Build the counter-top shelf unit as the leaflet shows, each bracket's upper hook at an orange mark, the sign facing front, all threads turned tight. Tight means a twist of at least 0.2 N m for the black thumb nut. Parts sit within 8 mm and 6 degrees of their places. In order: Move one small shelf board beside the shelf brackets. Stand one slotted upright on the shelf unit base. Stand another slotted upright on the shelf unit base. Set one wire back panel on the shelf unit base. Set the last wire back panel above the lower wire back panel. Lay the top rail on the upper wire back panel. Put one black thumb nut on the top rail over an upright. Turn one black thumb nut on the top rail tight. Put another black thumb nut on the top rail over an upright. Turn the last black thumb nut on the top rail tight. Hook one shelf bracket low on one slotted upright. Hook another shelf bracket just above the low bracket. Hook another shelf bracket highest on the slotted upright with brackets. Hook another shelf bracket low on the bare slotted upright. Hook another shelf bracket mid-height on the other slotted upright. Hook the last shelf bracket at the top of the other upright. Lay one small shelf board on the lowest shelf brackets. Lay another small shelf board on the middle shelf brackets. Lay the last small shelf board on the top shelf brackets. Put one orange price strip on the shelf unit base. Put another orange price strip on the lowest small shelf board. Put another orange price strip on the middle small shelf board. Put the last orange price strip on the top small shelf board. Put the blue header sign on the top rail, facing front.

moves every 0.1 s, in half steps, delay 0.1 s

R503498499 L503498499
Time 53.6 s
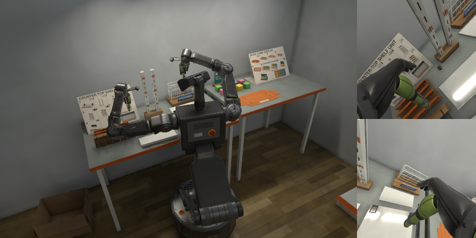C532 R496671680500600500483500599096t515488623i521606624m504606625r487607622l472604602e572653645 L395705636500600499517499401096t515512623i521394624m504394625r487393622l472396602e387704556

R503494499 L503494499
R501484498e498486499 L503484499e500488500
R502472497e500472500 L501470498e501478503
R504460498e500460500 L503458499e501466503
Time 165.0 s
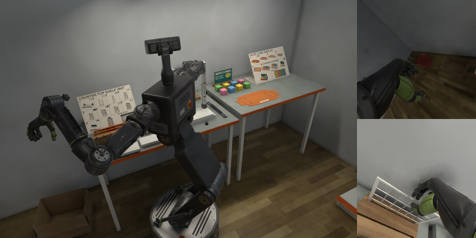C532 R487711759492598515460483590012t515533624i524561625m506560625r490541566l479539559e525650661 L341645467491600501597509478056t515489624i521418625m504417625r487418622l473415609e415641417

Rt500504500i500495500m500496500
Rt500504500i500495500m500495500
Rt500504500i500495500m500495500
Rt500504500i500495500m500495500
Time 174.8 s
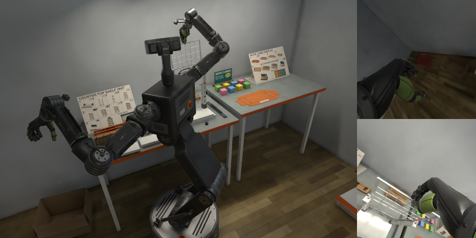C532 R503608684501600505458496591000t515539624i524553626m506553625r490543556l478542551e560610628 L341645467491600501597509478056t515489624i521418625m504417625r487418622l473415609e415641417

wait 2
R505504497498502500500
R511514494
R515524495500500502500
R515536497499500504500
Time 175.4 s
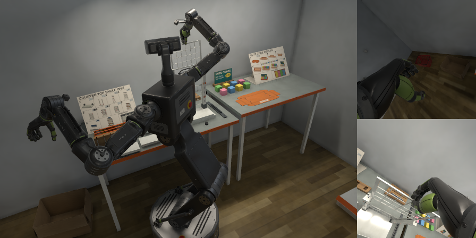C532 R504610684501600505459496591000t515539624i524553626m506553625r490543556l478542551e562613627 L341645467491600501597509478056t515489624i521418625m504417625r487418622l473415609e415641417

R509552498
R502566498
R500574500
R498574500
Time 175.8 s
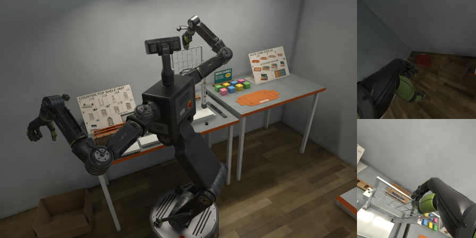C532 R506623683500600504459496591000t515539624i524553626m506553625r490543556l478542551e567623625 L341645467491600501597509478056t515489624i521418625m504417625r487418622l473415609e415641417

R498574500
R498574500
R500574500
R500570500
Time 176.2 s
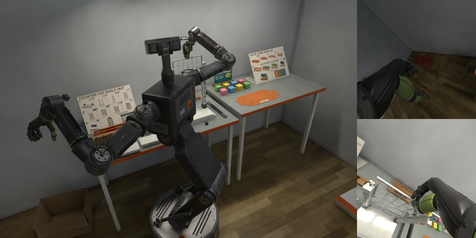C532 R506639683500600504459496591000t515539624i524553626m506553625r490543556l478542551e571630620 L341645467491600501597509478056t515489624i521418625m504417625r487418622l473415609e415641417

R498556500
R498538500
R498518500
hold
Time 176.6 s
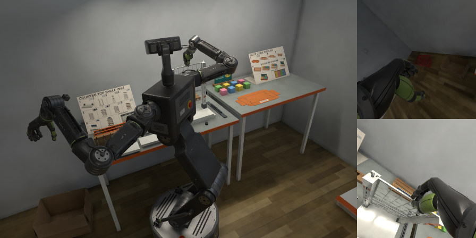C532 R506651683500600504459496591000t515539624i524553626m506553625r490543556l478542551e573633617 L341645467491600501597509478056t515489624i521418625m504417625r487418622l473415609e415641417

R498498502
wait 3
R498500500
R498504500
R500506500
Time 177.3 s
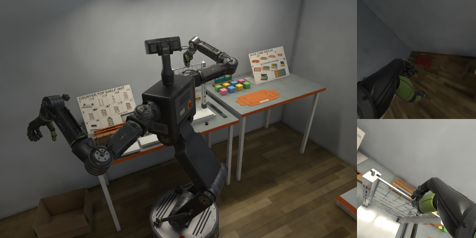C532 R506651683500600505459496591000t515539624i524553626m506553625r490543556l478542551e573633617 L341645467491600501597509478056t515489624i521418625m504417625r487418622l473415609e415641417

hold
R498498502
hold
hold
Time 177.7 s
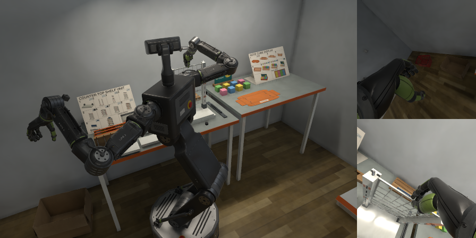C532 R506651683500600505459496591000t515539624i524553626m506553625r490543556l478542551e573633617 L341645467491600501597509478056t515489624i521418625m504417625r487418622l473415609e415641417

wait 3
Rt501507498m500496498
Rt500503499i500498499m500498499
Rt500499500i500501500m500501500
Rt500497500i500503500m500503500
Rt500496500i500505500m500505500
Rt500489500i500512500m500511500r500499504l500499501
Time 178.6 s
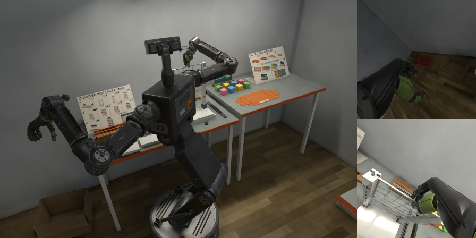C532 R506651683500600505459496591005t515536624i524556625m506556625r490543556l478542551e573633617 L341645467491600501597509478056t515489624i521418625m504417625r487418622l473415609e415641417

Rt500492500i500510500l501498505
Rt500495500r500498507l500499504
Ri500502500l500499503
Rr500500503l501498503
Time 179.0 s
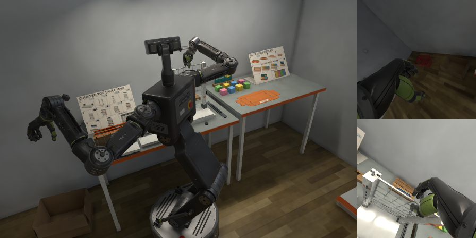C532 R506651683500600505459496591022t515528624i524566625m506565625r490541562l478540555e573633617 L341645467491600501597509478056t515489624i521418625m504417625r487418622l473415609e415641417

Rr500500502l501498503
R500486502r500500502
R500472500
R502464492l500501501
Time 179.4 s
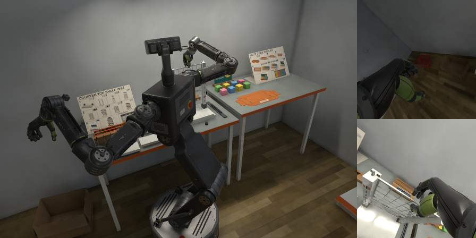C532 R506649683500600505459496591022t515528624i524566626m506566625r490541565l479538558e572632617 L341645467491600501597509478056t515489624i521418625m504417625r487418622l473415609e415641417

R506464481r500500501
R515470464l500501501
R522478451e513520474
R519484453l500500501e509532485
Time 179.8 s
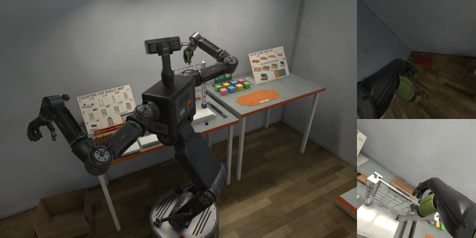C532 R509642676500600505459495591022t515528624i524566626m506566625r490541566l479539559e574633614 L341645467491600501597509478056t515489624i521418625m504417625r487418622l473415609e415641417

R515488462e506524489
R508494481e503510493
hold
hold
